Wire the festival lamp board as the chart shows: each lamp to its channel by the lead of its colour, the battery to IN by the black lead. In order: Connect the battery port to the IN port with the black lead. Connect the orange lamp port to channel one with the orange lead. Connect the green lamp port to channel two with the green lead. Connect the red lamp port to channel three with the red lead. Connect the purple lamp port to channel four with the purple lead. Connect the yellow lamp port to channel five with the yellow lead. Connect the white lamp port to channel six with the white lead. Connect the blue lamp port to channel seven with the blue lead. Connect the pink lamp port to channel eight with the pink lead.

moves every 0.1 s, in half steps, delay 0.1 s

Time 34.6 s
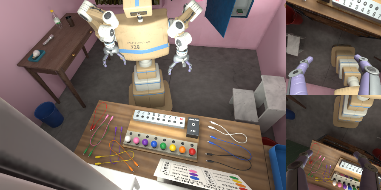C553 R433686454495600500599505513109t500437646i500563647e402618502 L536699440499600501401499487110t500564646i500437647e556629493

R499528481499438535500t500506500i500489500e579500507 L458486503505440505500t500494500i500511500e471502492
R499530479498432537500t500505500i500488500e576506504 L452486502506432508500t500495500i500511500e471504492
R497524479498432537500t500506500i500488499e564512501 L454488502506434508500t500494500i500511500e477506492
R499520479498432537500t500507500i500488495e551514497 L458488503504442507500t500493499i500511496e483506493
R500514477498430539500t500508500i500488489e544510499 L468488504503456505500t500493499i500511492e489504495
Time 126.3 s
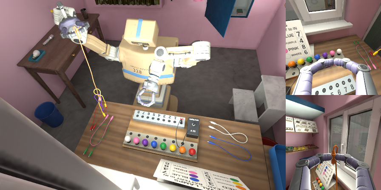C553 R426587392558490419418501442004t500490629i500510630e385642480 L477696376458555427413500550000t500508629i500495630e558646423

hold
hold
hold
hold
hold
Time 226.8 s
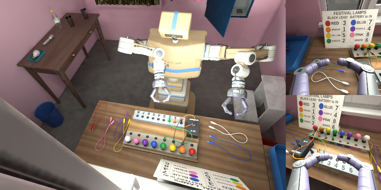C553 R503716392501555417400500499018t500482630i500517630e456656462 L594702356478555419403500526017t500517630i500484630e655673439

B501498500
B505492500
B511481500
B517469500
R491498502 B522459500
B527450501
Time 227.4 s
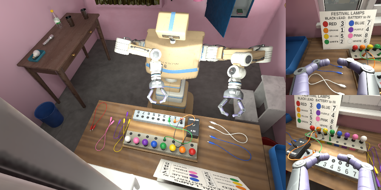C553 R496716390501555417400500499018t500482630i500517630e447656460 L587702354478554419403499526017t500517630i500484630e647673436

B531444501
B532443500
B533441500
B531443500
B528448500
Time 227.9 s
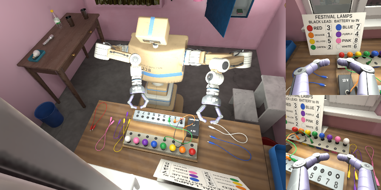C553 R461716382501555417400500499018t500482630i500517630e411656451 L553702345478555419403500526017t500517630i500484630e610673428

B525454500
B521463500
B514475500
B507487500
hold
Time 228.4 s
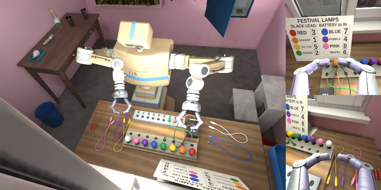C553 R440716376501555417400500499018t500482630i500517630e393656446 L532702340478555419403500526017t500517630i500484630e592673423

hold
hold
hold
hold
hold
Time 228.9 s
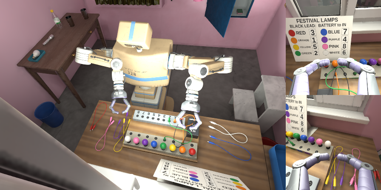C553 R441715376501555417400500499018t500482630i500517630e393656446 L532702340478555419403499526017t500517630i500484630e592673423

hold
R491502504503506495500t500505500i500495500e501494504
R481506503507514489500e505486512
R464512505514528479500t500505500i500495500e504480518
R449518505522540473500t500504500i500495500e493490511
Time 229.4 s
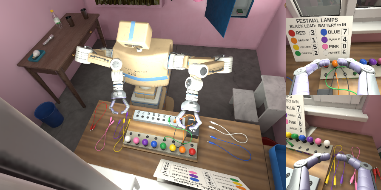C553 R439716377499557418400503503011t500486630i500514631e393654447 L532702340478555419403500526017t500517630i500484630e592673423

R436524506526548465500i500495500e481504501
R428530506529554460500t500503500i500495500e475506502
R426530505532558459500t500504500i500495500e471510500
R428526506531556461500t500504500i500496500e466518495
R426528505531556461500t500504500i500497500e461526490
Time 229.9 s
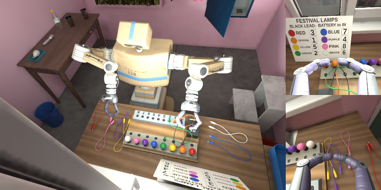C553 R422725378488578439419528551000t500492631i500507631e386654449 L532702340478555419403500526017t500517630i500484630e592673423

R424530505531556461500t500504496i500492495e464520495
R426530505529556460500t500502498i500495498e466522495
R424530505529556460500
R424530505529556460500i500496498
R424530505529556462500
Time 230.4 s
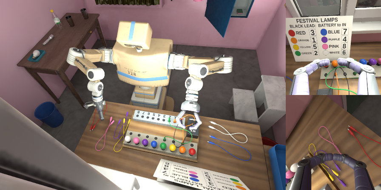C553 R403733379496594467466530589000t500492630i500505631e376661448 L532702340478554419403500526017t500517630i500484630e592673423

R424530505529556460500i500497498
R426532505529554462500
R432534507526548465500t500502498
R443538505522542471500
R459542506516530479500t500501499
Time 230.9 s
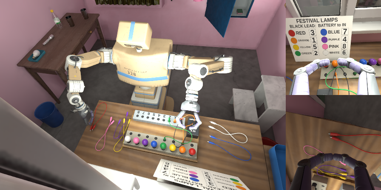C553 R385742381518598488518508598000t500492630i500505631e371672444 L532702340478555419403500526017t500517630i500484630e592673423

R476542504509518488500t500501499
R491532504i500498498
R497520503501502498500
R501508504
R501502504
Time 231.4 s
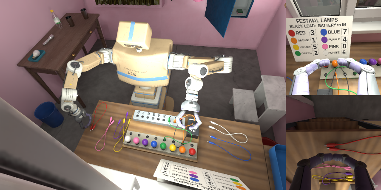C553 R381751381525596492530500595000t500492630i500505630e369678442 L532702340478555419403500526017t500517630i500484630e592673423

hold
hold
hold
R504512501
R506526500
R508532500
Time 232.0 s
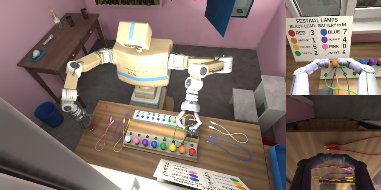C553 R381752381525596492530500595000t500492630i500505630e369679442 L532702340478554419403500526017t500517630i500484630e592673423

R506526500499500502500
R504516501
Rt500501499
hold
hold
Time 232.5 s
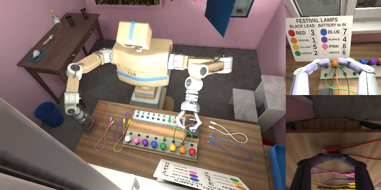C553 R382758380524597492530500595000t500492630i500505630e369682441 L532702340478555419403500526017t500517630i500484630e592673423

R501500502
R501502502
R501506504
R499510504
R499510504
R499510504
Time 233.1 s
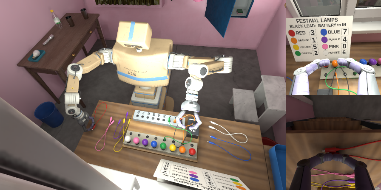C553 R382760380524597492530500595000t500492630i500505630e369683441 L532702340478555419403500526017t500517630i500484630e592673423

R501510504499502498500
R501510504t500504498i500494496
R501512504t500511494i500484489
R499498504t500517489i500476481
Rt500517489i500475481
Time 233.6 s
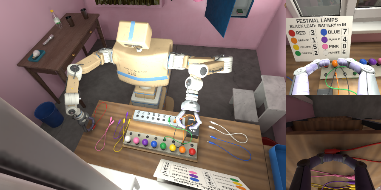C553 R382761380525596491531501595000t500494627i500504628e367684441 L532702340478554419403500526017t500517630i500484630e592673423

hold
Ri500475480
hold
Rt500517488i500474479
Rt500516488i500475479
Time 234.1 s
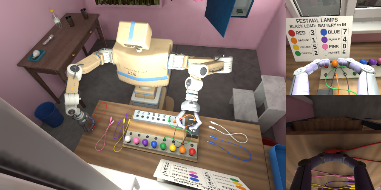C553 R382760380525596492531500595000t500494628i500504629e368684441 L532702340478555419403500526017t500517630i500484630e592673423

Rt500512491i500480485
R501498502t500515488i500475479
R503498503501498502500
R506500502t500516488
R510504501
R514506502
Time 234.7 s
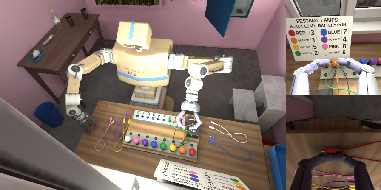C553 R383760379524597493530500595000t500494628i500504629e369684440 L532702340478554419403500526017t500517630i500484630e592673423

R519510499i500474479
R526512497
R535512495
R535508495
R525498498i500474480
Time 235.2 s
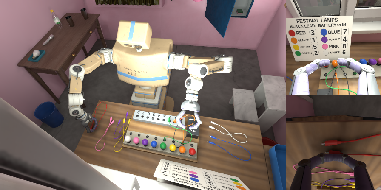C553 R389760378524597492530501595000t500494628i500504628e372684439 L532702340478554419403500526017t500517630i500484630e592673423

R512474503t500517488
R499434504i500474479
R494420507
R494430507e528458503
R497454505
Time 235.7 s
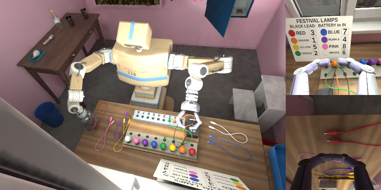C553 R390747377524597492530500595000t500494629i500504629e377676439 L532702340478554419403500526017t500517630i500484630e592673423

R498478506
Rt500513490i500479483
Rt500509493i500484488
Rt500505496i500490493
Rt500501498i500496497
Rt500498500i500501500
Rt500498500i500501500
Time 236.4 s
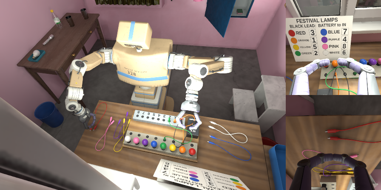C553 R390744377524597493530500595000t500492629i500505630e378674439 L532702340478555419403500526017t500517630i500484630e592673423

R500500506
hold
Rt500507495i500490492
Rt500514490i500481484
Rt500515488i500478480
